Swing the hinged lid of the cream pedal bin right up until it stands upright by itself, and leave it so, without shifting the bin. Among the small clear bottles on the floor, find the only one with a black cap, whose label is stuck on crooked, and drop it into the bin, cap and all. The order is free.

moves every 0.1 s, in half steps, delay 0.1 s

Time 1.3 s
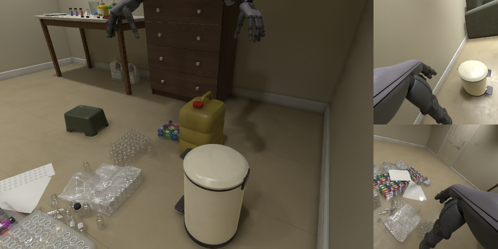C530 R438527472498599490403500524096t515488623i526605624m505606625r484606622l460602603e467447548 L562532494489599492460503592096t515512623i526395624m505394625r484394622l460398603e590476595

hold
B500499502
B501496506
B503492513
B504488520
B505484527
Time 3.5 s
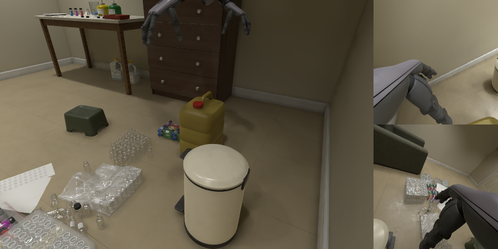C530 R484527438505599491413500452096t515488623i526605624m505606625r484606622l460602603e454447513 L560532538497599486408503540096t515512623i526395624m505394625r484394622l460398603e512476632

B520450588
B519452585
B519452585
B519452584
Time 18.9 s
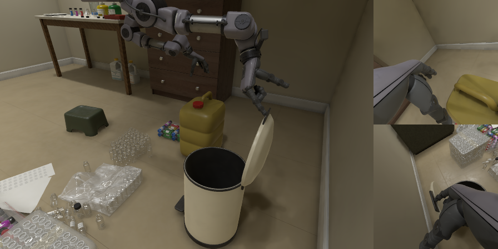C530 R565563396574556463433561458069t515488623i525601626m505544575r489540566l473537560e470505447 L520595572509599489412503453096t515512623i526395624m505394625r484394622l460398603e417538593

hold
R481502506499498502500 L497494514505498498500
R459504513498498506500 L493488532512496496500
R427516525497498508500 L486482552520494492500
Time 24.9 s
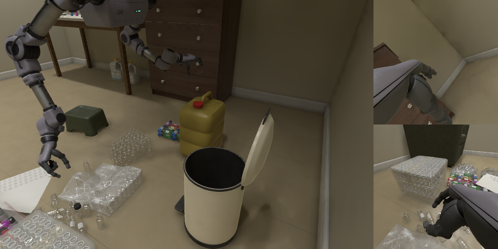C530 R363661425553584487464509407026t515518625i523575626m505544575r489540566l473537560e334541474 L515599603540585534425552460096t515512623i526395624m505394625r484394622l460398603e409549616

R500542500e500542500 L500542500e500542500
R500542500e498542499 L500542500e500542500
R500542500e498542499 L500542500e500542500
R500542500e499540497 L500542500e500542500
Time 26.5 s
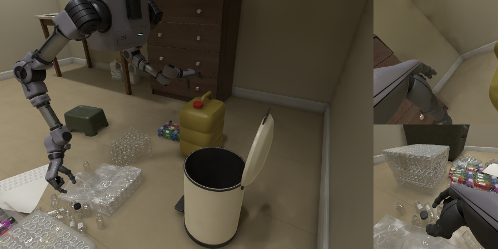C530 R363683425553584487464509407026t515518625i523575626m505544575r489540566l473537560e333564473 L515621603540585534425552460096t515512623i526395624m505394625r484394622l460398603e409573616

R534536457
R538548454
R531552466
R517550483502502501500
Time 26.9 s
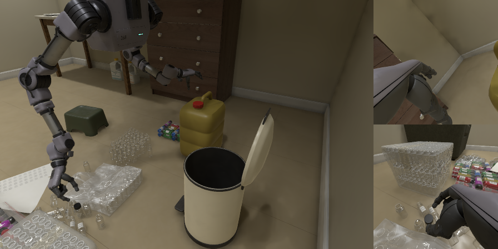C530 R369690417553584487464509407026t515518625i523575626m505544575r489540566l473537560e340572469 L515621603540585534425552460096t515512623i526395624m505394625r484394622l460398603e409573616

R504546495
R500536500
R498530499
R500524500
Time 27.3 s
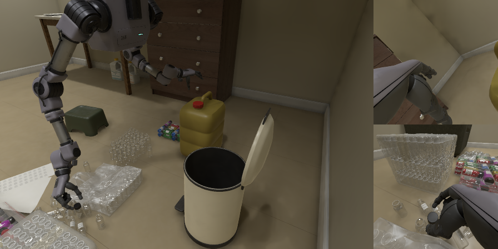C530 R371699415553584488464510407026t515518625i523575626m505544575r489540566l473537560e350581470 L515621603540585534425552460096t515512623i526395624m505394625r484394622l460398603e409573616

R500514500
R500506500
hold
Rt500502500i500498500 L498500499
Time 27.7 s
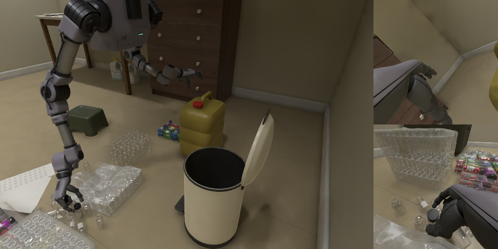C530 R372702415553584488464510407026t515518625i523575626m505544575r489540566l473537560e355584470 L515621603540585534425552460096t515512623i526395624m505394625r484394622l460398603e409573616

Rt500506500i500495500
hold
Rt500505500i500495500
Rt500505500i500495500
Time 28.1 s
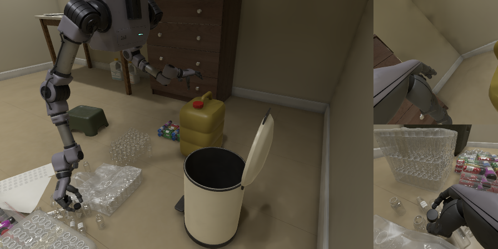C530 R371703415553584488463509407020t515522625i523571626m505544575r489540566l473537560e355584470 L515621603540585534425552460096t515512623i526395624m505394625r484394622l460398603e409573616

Ri500495500
Rt500505500i500495500
Rt500503499i500497499
Rt500510497i499490497m500500498r500500498l500501498
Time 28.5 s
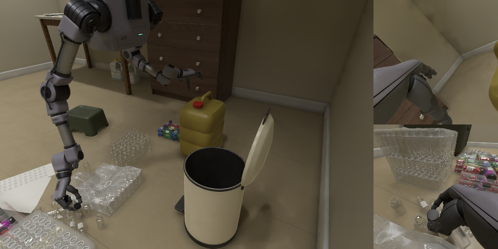C530 R371702415553584488463509407014t515526625i522567626m505544575r489540566l473537560e355584470 L515621603540585534425552460096t515512623i526395624m505394625r484394622l460398603e409573616

Rt502516495i499484494m500500497r500500497l500500497
Rt502519495i498482494m500500497
Rm500500497r500500497l500500498
Rm500500497r500500497l500500498
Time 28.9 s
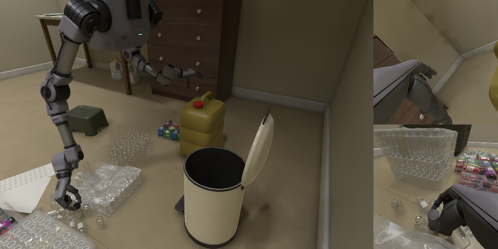C530 R371703415553584488463509407011t514528624i522565625m505544572r489540564l473537557e355584470 L515621603540585534425552460096t515512623i526395624m505394625r484394622l460398603e409573616

Rt504517495m500500497l500500498
Rm500500497r500500497l500500498
R500498500
R500488500t505517495m500500497r500501497l500501498
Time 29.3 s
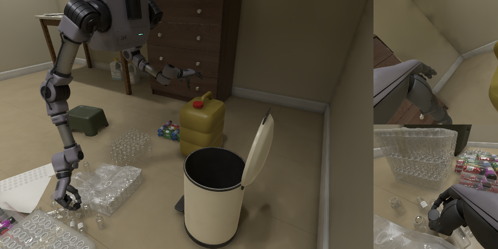C530 R371703415553584488463509407011t513529624i522565625m505544568r489540561l473537555e355584470 L515621603540585534425552460096t515512623i526395624m505394625r484394622l460398603e409573616

R498474499
R496462499m500500497r500501498l500501498
R498450499
R500436500
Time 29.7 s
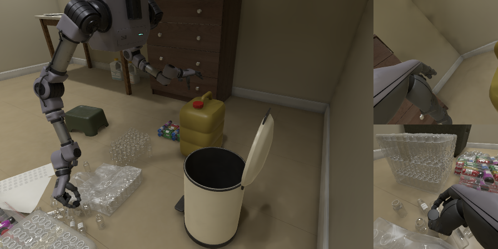C530 R371698415553584487463509407011t515529624i522565625m505544565r488541558l473538553e348579469 L515621603540585534425552460096t515512623i526395624m505394625r484394622l460398603e409573616

R502422501m500501498r500501499l500501499
R504406499497500497500
R509398499491502495500
R528400499485508495500
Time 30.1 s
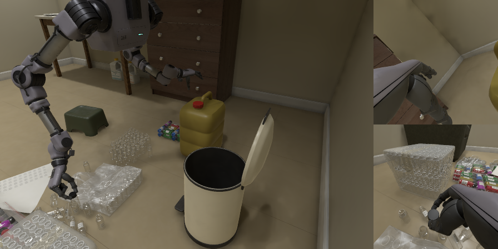C530 R372682415553584487463508407011t515528624i522565625m505545563r488542556l472539551e334564464 L515621603540585534425552460096t515512623i526395624m505394625r484394622l460398603e409573616

R549410498479512493500
R571422497481514493500
R586432496487514495500
R593434495495510496500
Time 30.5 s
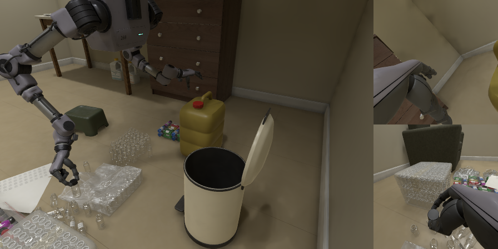C530 R380662414554580473457499410012t515528624i522565625m505545562r488542556l472540551e328554462 L515621603540585534425552460096t515512623i526395624m505394625r484394622l460398603e409573616

R593436495499506497500
R591442494501504498500
R595446495501504498500
R599450495501504498500
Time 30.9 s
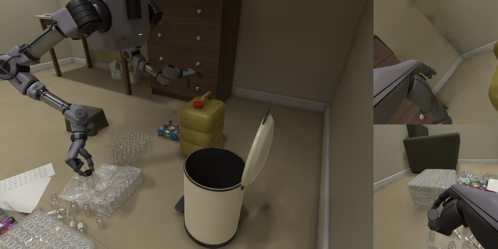C530 R400649413553579469451498413012t515528624i522565625m505545562r488542556l472540551e329555456 L515621603540585534425552460096t515512623i526395624m505394625r484394622l460398603e409573616

R599454495501504498500
R598454494501504498500
R600452493501504496500
R600452493501504496500
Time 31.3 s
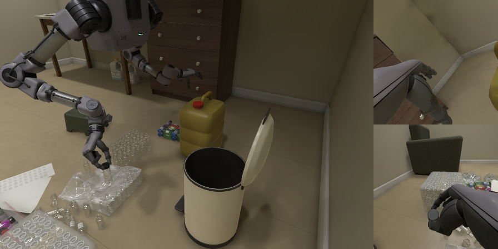C530 R420639412553579467449499414012t515528624i522565625m505545562r488542556l472540551e336564453 L515621603540585534425552460096t515512623i526395624m505394625r484394622l460398603e409573616

R598452494501504496500
R599452495501502496500
R597454496501502496500
R598452494502504494500
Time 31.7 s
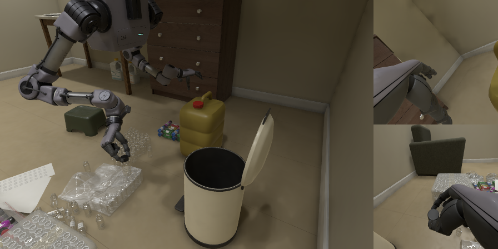C530 R441628411553578467446501416012t515528624i522565625m505545562r488542556l472540551e349577455 L515621603540585534425552460096t515512623i526395624m505394625r484394622l460398603e409573616

R598452494502504494500
R598452494502504494500
R600454493502504494500
R602456494502504494500
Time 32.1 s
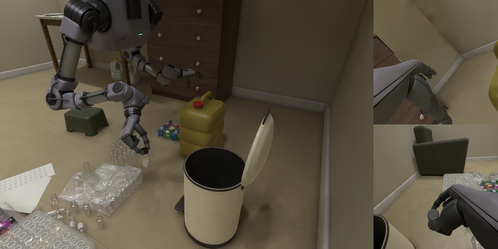C530 R462618410555576467444504417012t515528624i522565625m505545562r488542556l472540551e368590460 L515621603540585534425552460096t515512623i526395624m505394625r484394622l460398603e409573616

R600460493504504495500
R604466494505504493500
R604474494504504495500
R604480494502502494500
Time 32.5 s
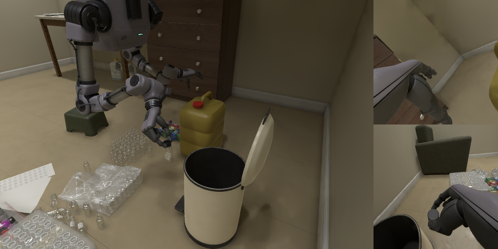C530 R484610408557575467442509419012t515528624i522565625m505545562r488542556l472540551e395597466 L515621603540585535425552460096t515512623i526395624m505394625r484394622l460398603e409573616

R606488495502502494500
R606498495502504494500
R606510495501504496500
R596534498503504499500
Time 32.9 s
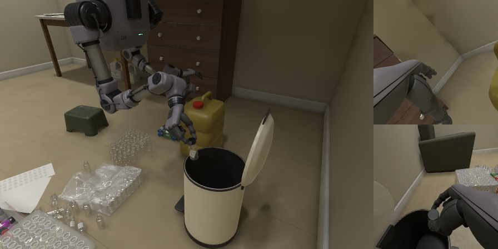C530 R506607407559574467440513421012t515528624i522565625m505545562r488542556l472540551e419596470 L515621603540585535425552460096t515512623i526395624m505394625r484394622l460398603e409573616

R583560500502504501500
R558582499501506503500
R532598499501506504500
R513598500499506504500
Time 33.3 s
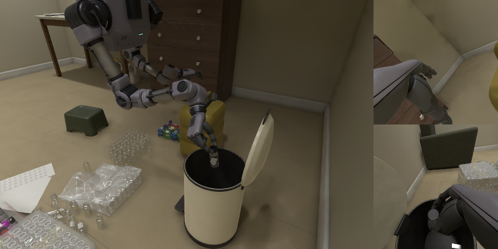C530 R524618407557575466438513423012t515528624i522565625m505545562r488542556l472540551e435591470 L515621603541585534425552460096t515512623i526395624m505394625r484394622l460398603e409573616

R502590501499506504500
R498572499
R498552499
R496528499500502500500
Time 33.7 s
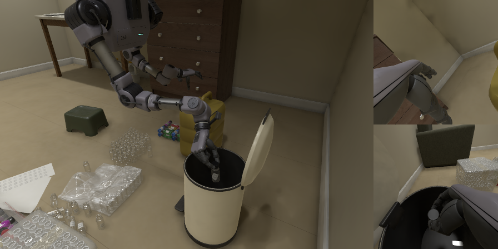C530 R526636407554576464435511425012t515528624i522565625m505545562r488542556l472540551e439589469 L515621603540585534425552460096t515512623i526395624m505394625r484394622l460398603e409573616

hold
hold
hold
hold
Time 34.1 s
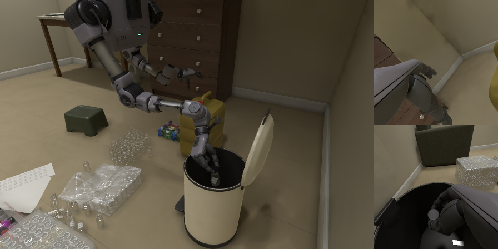C530 R526640407554576463434511426012t515528624i522565625m505545562r488542556l472540551e439589468 L515621603540585534425552460096t515512623i526395624m505394625r484394622l460398603e409573616

Rt504513497i499486496
Rt501504499i499495499
Rt499500500i500501500
Rt499499500
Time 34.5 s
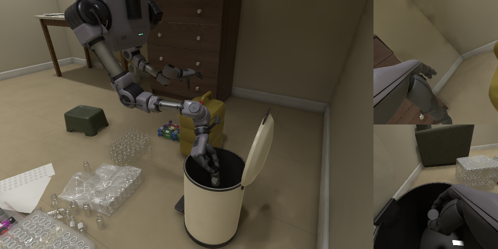C530 R526640407554576463434511426013t515528624i522566626m505545562r488542556l472540551e439589468 L515621603540585534425552460096t515512623i526395624m505394625r484394622l460398603e409573616

hold
Rt500499500i500500499
Rt500497500i500502500
Rt501493500i501506500m500499503r500499503l500499502
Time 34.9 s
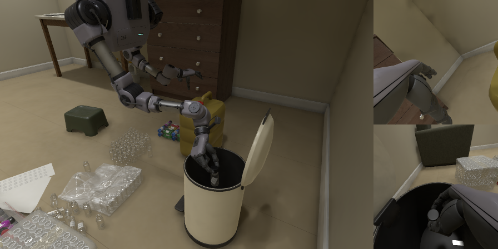C530 R526640407554576463434511426015t514526624i522568625m505545562r488542556l472540551e439589468 L515621603540585534425552460096t515512623i526395624m505394625r484394622l460398603e409573616

Rt501494500m500499506r500499505l500499504
Ri500503500r500499505l501498505
R500496500t500499500m500500506r500499505l500499505
R497484501t500497500i500503500m500500506r500499505l500499504
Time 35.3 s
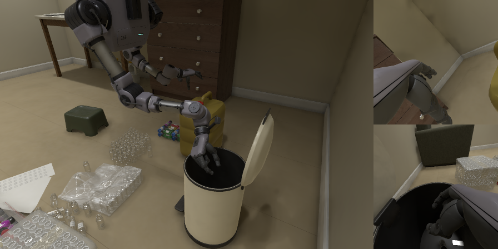C530 R526640407554576463434511426023t515520624i523573625m505544568r488541561l473538556e439589468 L515621603540585534425552460096t515512623i526395624m505394625r484394622l460398603e409573616

R491468501t500493500i501507500m500500505l500500503
R480448503503500499500t500490500i501510500m500500503
R466432505t500489500i501511500
R451428508t500491500i501509500
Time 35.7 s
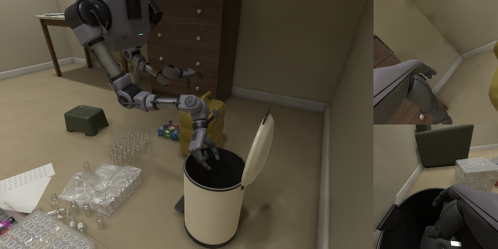C530 R523631407554576464434512426035t515512624i524581625m505543574r489540565l473538559e436590470 L515621603540585534425552460096t515512623i526395624m505394625r484394622l460398603e409573616

R439432510t500494500
R428440513
R423450515
R421460514
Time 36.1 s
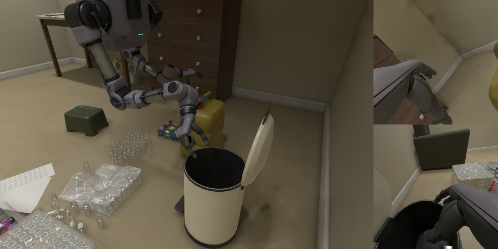C530 R510617410554576465434513426046t515504624i524588625m505543574r489540566l473538559e426594475 L515621603540585534425552460096t515512623i526395624m505394625r484394622l460398603e409573616

R425470514
R442480509497500501500
R462488506
R482494502
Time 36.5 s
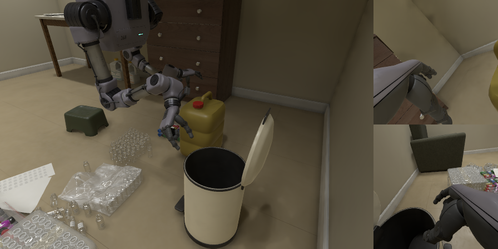C530 R495611412554576464434512426047t515504624i524588625m505543574r489540566l473538559e414597478 L515621603540585534425552460096t515512623i526395624m505394625r484394622l460398603e409573616

hold
hold
hold
hold
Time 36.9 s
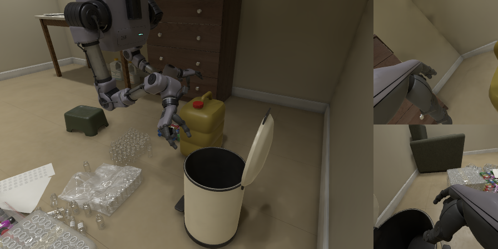C530 R494611413554576464434511426047t515504624i524588625m505543574r489540566l473538559e411597479 L515621603540585534425552460096t515512623i526395624m505394625r484394622l460398603e409573616

hold
hold
hold
hold
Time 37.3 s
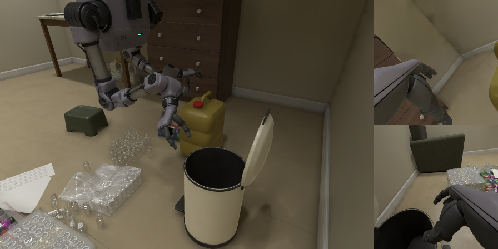C530 R494611413554576464434511426047t515504624i524588625m505543574r489540566l473538559e412597479 L515621603540585534425552460096t515512623i526395624m505394625r484394622l460398603e409573616

hold
hold
hold
hold
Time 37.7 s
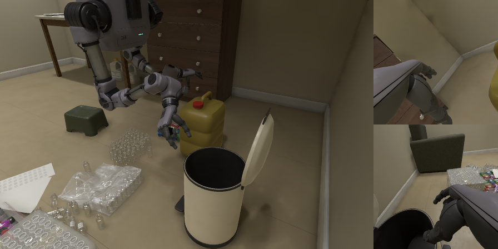C530 R494611413554576464434511426047t515504624i524588625m505543574r489540566l473538559e412597479 L515621603540585534425552460096t515512623i526395624m505394625r484394622l460398603e409573616

done
